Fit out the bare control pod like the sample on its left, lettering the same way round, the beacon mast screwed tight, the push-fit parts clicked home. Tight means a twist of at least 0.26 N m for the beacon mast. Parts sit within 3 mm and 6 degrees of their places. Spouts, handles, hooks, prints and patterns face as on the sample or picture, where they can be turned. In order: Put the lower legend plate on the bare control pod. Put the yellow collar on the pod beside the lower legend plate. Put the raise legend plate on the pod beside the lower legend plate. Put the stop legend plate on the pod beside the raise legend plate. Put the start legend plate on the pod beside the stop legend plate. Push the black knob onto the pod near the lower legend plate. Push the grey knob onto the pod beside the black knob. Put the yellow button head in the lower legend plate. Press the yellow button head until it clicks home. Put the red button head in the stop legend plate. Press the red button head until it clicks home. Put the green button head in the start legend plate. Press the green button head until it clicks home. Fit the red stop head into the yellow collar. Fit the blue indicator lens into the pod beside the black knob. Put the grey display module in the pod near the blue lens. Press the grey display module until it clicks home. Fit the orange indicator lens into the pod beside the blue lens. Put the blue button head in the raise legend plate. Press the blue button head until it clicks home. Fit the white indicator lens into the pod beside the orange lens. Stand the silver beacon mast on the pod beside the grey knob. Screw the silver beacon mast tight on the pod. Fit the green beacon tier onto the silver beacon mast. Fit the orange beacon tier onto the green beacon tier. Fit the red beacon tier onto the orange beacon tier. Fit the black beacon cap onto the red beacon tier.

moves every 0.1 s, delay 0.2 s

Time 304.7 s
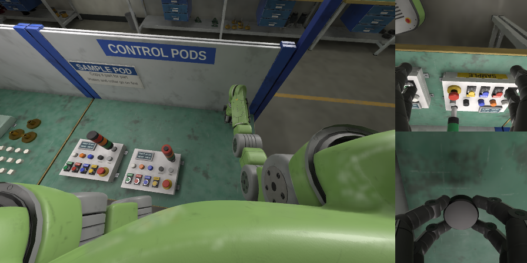C562 R551687377501600501492501400027t520479645i518522645m482521645r482479645e550621301 L355661238503595532400500510126t518574647i518426647m482426647r482574647e425624233 E490562

R451470470499495500500
R450470469499495501500
R450470469499495501500
R451470469499495501500
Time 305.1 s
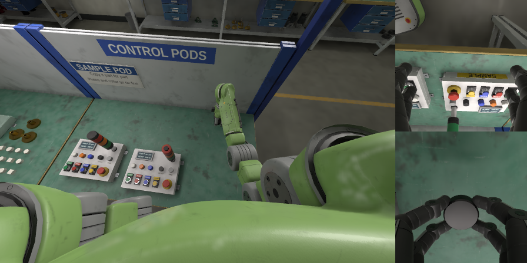C562 R531674364501600501498501400027t520479645i518522645m482521645r482479645e543621289 L355661239503595532400500510126t518574647i518426647m482426647r482574647e425624233 E490562

R451470469499495500500
R450470469499495500500
R450470469499496501500
R450470470499496501500
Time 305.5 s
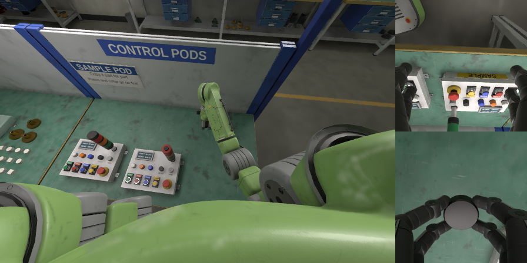C562 R510662352501600502505501400027t520479645i518522645m482521645r482479645e539618282 L355661239503595532400500510126t518574647i518426647m482426647r482574647e425624233 E490562

R451470469499495501500
R451470469499495500500
R451470469499495500500e482472498 Le500501500
R450470469499495501500
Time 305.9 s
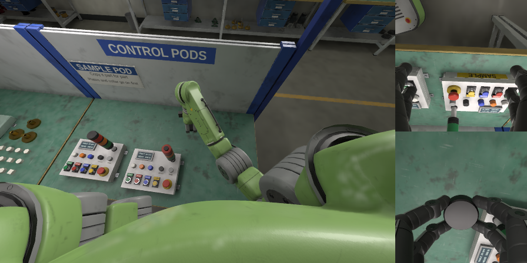C562 R489650339500600501512501401027t520479645i518522645m482521645r482479645e533613279 L355661239503595532400500510126t518574647i518426647m482426647r482574647e425624233 E490562

R452472470499496501500
R455477471
R464484477
R475492484500499501500t498527487i501459478m501461479r501539479
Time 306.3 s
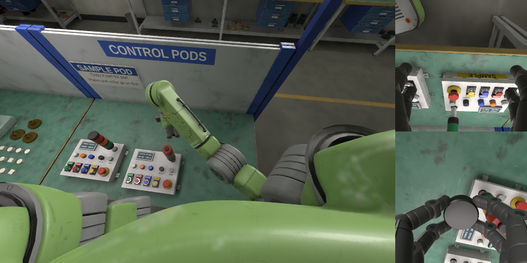C562 R469639327501600501518500402027t520479645i518522645m482521645r482479645e525604279 L355662239503595532400500510126t518574647i518426647m482426647r482574647e425625233 E490562

R488498491t498522491i501466484m501468485r501532485
Rt498521492i501467485m501470486r501530486
Ri501467484m501469486r501530486
R502499500i501467485m501470486r501530486
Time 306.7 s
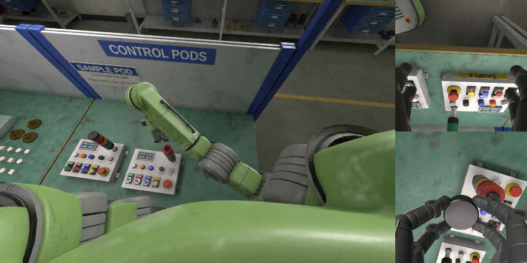C562 R460636321500600501518501402028t519479645i518522645m482521645r482479645e519601278 L355662239503595532400500510126t518574647i518426647m482426647r482574647e426625233 E490562

Ri501468485m501470486r501530486 B499500499
Ri501468485m501470486r501530486 B492505491
Ri501468485m501470487r501530487 B479513478
Ri501468485m501471487r501530487 B467521465
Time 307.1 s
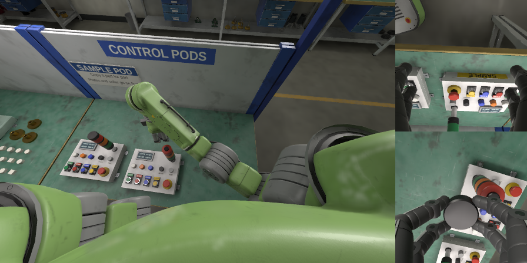C562 R460636321500600500518500402028t519478646i518522645m482521645r482479645e518601278 L355662239503595532400500510126t518574647i518426647m482426647r482574647e425625233 E490562

Rt499521491i501468485m501471487r501530486 B461524460
Ri501469485m501471487r501530486 B464522463
Ri501469485m501471487r501530486 B475515474
Ri501469485m501471487r501530486
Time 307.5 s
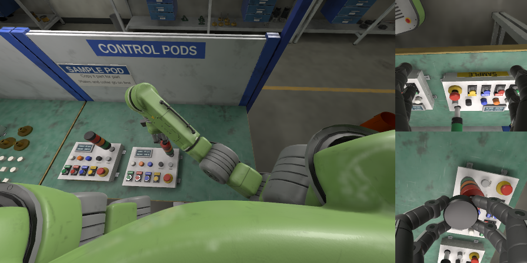C562 R459636320500600500519501402028t519478646i518522645m482521645r482479645e518601280 L355662238503595532400500510126t518574647i518426647m482426647r482574647e426625233 E490562

Ri501468485m501471487r501530486
Ri501468485m502471487r501530486
Ri502468485m502471487r502530486
R500498495500500500500i502468485m502471487r502530486
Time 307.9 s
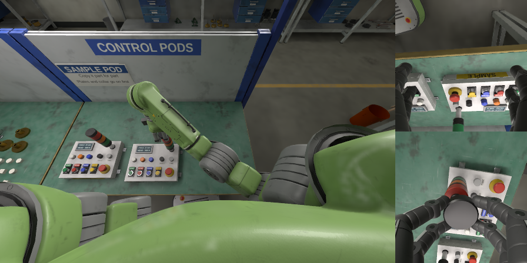C562 R460636323500600501518501402028t519478646i518522645m482521645r482479645e519601280 L356662240503595533400500510126t518574647i518426647m482426647r482574647e427625235 E490562

Ri502468485m502471487r502530486
Ri502469485m502471487r502530486
Ri502469485m502471487r502530486
Ri502468485m502471487r502530486
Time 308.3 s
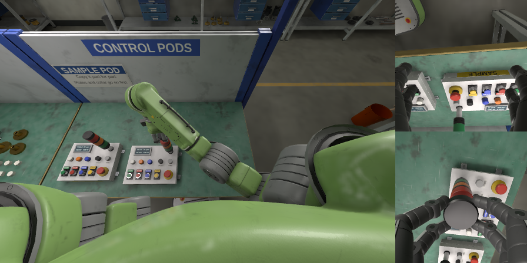C562 R459636320500600500518500402028t519478646i518522645m482521645r482479645e518601278 L355662238503595532400500510126t518574647i518426647m482426647r482574647e425625233 E490562

Ri502468485m502471487r502530486
Ri502468485m502471487r502530486
R501504501i502468485m502471487r502530486
R500509500i502468485m502471487r502530486e499504500
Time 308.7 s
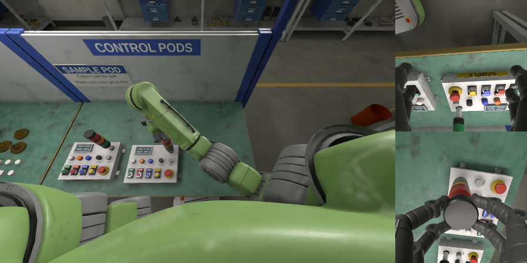C562 R460636321500600500518500402028t519478646i518522645m482521645r482479645e518601278 L355662239503595532400500510126t518574647i518426647m482426647r482574647e425625233 E490562

R500512500i502468485m502471487r502530486e500504500
R501512502i502468485m502471487r502530486e500504500
R501510502i502468485m502471487r502530486e500504500
R502506501i502468485m502471487r502530486e500502500
